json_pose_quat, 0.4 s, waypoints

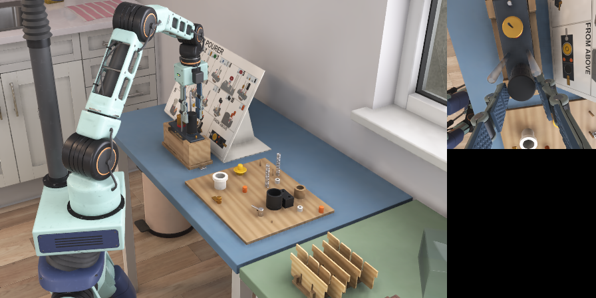R 323 460 167, 0 1 -100, 87 49 0, 42. Base. Camera 188 -1323 1001, 12 87 -48, 99 -13 1
{"arm": {"position": [0.323, 0.460, 0.167], "rotation": [0.002, -0.507, -0.862, -0.004], "gripper": 0.042}, "base": [0.000, 0.000, 0.000]}

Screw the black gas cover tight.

{"arm": {"position": [0.325, 0.462, 0.167], "rotation": [0.000, -0.303, -0.953, -0.004], "gripper": 0.030}}
